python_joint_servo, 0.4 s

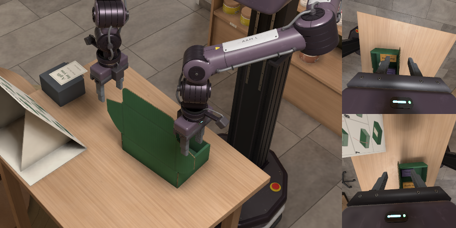R joints 94 28 -111 81 -72 5 54, 541 -162 237, 0 -2 -100, -100 2 0, 64. L joints 95 26 -113 80 -70 7 53, 544 155 237, 0 2 -100, 100 -2 0, 50. Torso joints 921. Base. Camera 1365 726 1385, -55 -43 -72, -64 76 3
right.servo_j([1.636, 0.493, -1.943, 1.414, -1.256, 0.093, 0.945])
right.gripper.move(0.064)
left.servo_j([1.657, 0.459, -1.981, 1.397, -1.227, 0.125, 0.927])
left.gripper.move(0.050)
torso.move(0.921)
base.move(0.000, 0.000, 0.000)

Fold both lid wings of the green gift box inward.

right.servo_j([1.635, 0.493, -1.942, 1.414, -1.254, 0.091, 0.946])
left.servo_j([1.656, 0.458, -1.980, 1.393, -1.226, 0.125, 0.925])
